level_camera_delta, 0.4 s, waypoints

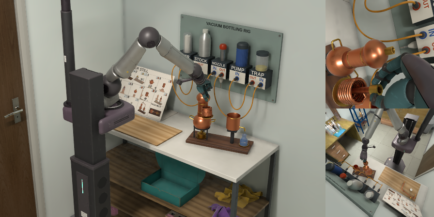R 246 1052 2553, 40 91 -3, 5 1 100, 12, tips 15 31 124, 24 59 126, 6 58 125, -11 42 56, -22 42 51. Base. Camera 1354, 0 40 92, 100 -1 0

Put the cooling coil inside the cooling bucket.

R644474524501454500488t501514496i499492497m499495498r500500500l501500500 B500500500
